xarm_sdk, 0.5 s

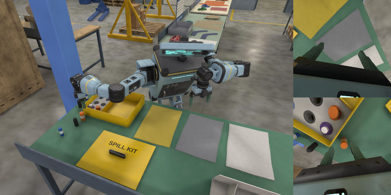R 77 -728 137, -1 -2 -100, 99 17 -1, 52. L 432 -7 248, 0 0 -100, 0 100 0, 110. Base. Camera 1257 -598 996, -77 23 -59, 29 96 -1
right.set_servo_cartesian([76.6, -727.5, 137.0, -179.3, 0.9, 99.6])
right.set_gripper_position(401)
left.set_servo_cartesian([432.1, -7.3, 247.6, -179.9, 0.0, -180.0])
left.set_gripper_position(850)
base.move(0.0, 0.0, 0.0)

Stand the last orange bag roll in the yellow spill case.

right.set_servo_cartesian([82.4, -752.8, 109.8, -179.3, -0.2, 100.5])
right.set_gripper_position(425)
left.set_servo_cartesian([432.0, -7.2, 247.6, -180.0, 0.0, -180.0])
base.move(-0.1, 0.0, 0.0)
